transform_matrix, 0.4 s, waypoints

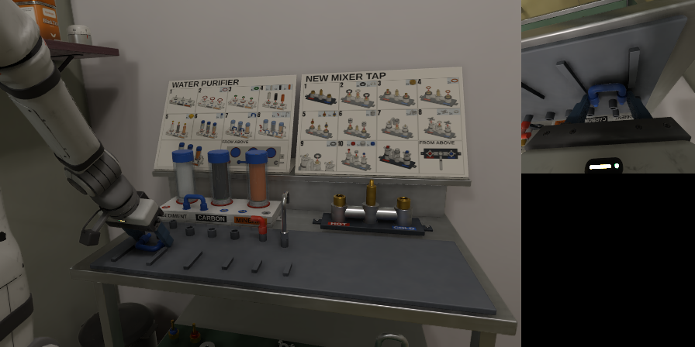R 476 126 26, 56 -1 -83, 2 100 0, 66. Camera -92 -338 343, 91 33 -25, 33 -94 -4
matrix: -0.825 0.019 0.564 0.476 0.014 1.000 -0.013 0.126 -0.564 -0.003 -0.826 0.026; gripper: 0.066

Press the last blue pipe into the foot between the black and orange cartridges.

matrix: -0.825 0.020 0.564 0.477 0.014 1.000 -0.015 0.123 -0.564 -0.005 -0.825 0.050; gripper: 0.057
